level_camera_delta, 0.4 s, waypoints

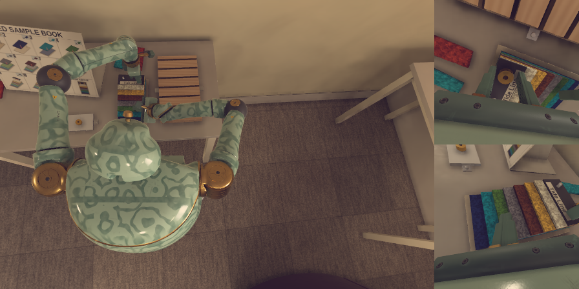R -276 1050 455, -75 57 33, 8 -41 91, 0. L -270 1026 604, 1 100 -1, 17 -1 -98, 38. Base. Camera 1102, 10 96 26, 100 -10 0

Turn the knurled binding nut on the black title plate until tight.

R500500500 L499499500500500500462
